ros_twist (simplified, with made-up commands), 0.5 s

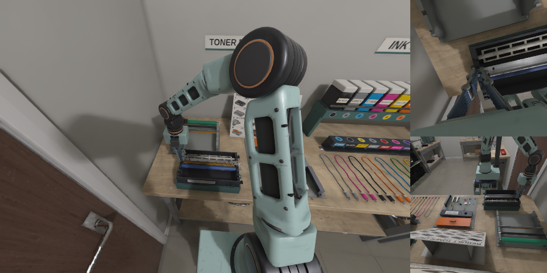R 409 295 1005, 0 -1 -100, 2 -100 1, 8. Base. Camera 1 141 1562, 71 6 -70, 8 -100 0

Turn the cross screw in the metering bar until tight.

twist: {linear: {x: 0.000, y: -0.001, z: 0.000}, angular: {x: -0.01, y: -0.02, z: -2.23}}
gripper: {position: 0.008}
cmd_vel: {linear: {x: 0.000, y: 0.000}, angular: {z: 0.000}}
